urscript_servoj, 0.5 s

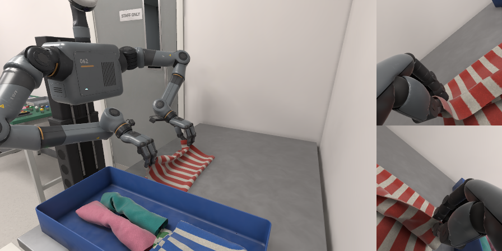R joints 22 53 -74 128 -22 -76 92, 455 -86 878, 32 1 -95, 95 1 32, 0, tips 17 46 121, 24 56 124, 6 55 124, -13 52 121. L joints 72 67 -123 127 -15 -69 130, 486 152 868, 33 0 -94, -94 -1 -33, 0, tips 15 -43 122, 24 -53 124, 6 -54 125, -13 -48 121. Torso joints 687. Base. Camera 920 -625 1260, -46 83 -32, 87 48 0
servoj([0.3912, 0.9294, -1.2897, 2.2352, -0.3866, -1.3187, 1.6023]) # right
rq_move(255) # right
set_thumb([0.017, 0.046, 0.121]) # right
set_index([0.024, 0.056, 0.124]) # right
set_middle([0.006, 0.055, 0.124]) # right
set_ring([-0.013, 0.052, 0.121]) # right
servoj([1.2646, 1.1677, -2.1547, 2.2185, -0.2621, -1.1965, 2.2642]) # left
rq_move(255) # left
set_thumb([0.015, -0.043, 0.122]) # left
set_index([0.024, -0.053, 0.124]) # left
set_middle([0.006, -0.054, 0.125]) # left
set_ring([-0.013, -0.048, 0.121]) # left
set_torso([0.687])
set_base([0.000, 0.000, 0.0000])

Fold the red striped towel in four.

servoj([0.3185, 0.9237, -1.3512, 2.1780, -0.5675, -1.2819, 1.6997]) # right
set_thumb([0.019, 0.057, 0.115]) # right
set_index([0.023, 0.045, 0.120]) # right
set_middle([0.006, 0.052, 0.122]) # right
servoj([1.1843, 1.1230, -2.1693, 2.1734, -0.3665, -1.2559, 2.3198]) # left
set_thumb([0.020, -0.063, 0.113]) # left
set_index([0.023, -0.041, 0.120]) # left
set_middle([0.006, -0.047, 0.122]) # left
set_torso([0.689])
set_base([0.000, 0.000, -0.0001])
